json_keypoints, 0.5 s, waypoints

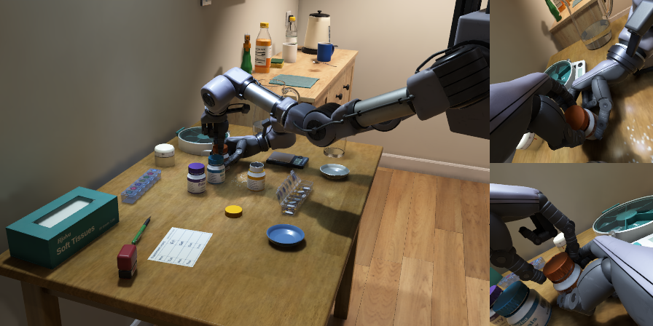R 712 122 33, 10 90 -42, 99 -11 0, 41, tips 15 16 124, 23 71 125, 5 74 125, -12 43 55, -28 40 50. L 711 121 81, 0 0 -100, -66 75 0, 40, tips 15 -18 125, 23 -74 126, 5 -73 126, -11 -40 66, -27 -38 59. Base. Camera -178 1282 640, 52 -76 -39, -82 -58 3
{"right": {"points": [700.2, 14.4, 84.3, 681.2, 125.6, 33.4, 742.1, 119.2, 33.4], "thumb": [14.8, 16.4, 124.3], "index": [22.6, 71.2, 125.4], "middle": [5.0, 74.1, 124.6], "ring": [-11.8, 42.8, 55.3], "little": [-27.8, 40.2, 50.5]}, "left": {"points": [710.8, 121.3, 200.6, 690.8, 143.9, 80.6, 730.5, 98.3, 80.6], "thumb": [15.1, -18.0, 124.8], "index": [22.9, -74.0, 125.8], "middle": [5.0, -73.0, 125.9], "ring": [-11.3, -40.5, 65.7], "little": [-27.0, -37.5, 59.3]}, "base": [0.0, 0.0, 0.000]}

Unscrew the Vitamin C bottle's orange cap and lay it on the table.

{"right": {"points": [699.7, 13.7, 84.1, 687.9, 124.3, 33.2, 734.3, 119.3, 33.2], "thumb": [19.9, 56.2, 111.3], "index": [20.6, 51.0, 119.4], "middle": [5.0, 55.5, 117.8], "ring": [-11.7, 42.9, 55.2], "little": [-27.6, 40.3, 50.4]}, "left": {"points": [710.2, 120.3, 199.9, 689.0, 118.7, 80.0, 730.7, 122.8, 79.9], "thumb": [18.1, -45.2, 117.6], "index": [21.8, -60.6, 122.5], "middle": [5.0, -59.9, 121.6], "ring": [-11.4, -40.5, 62.7], "little": [-27.0, -37.5, 56.0]}}
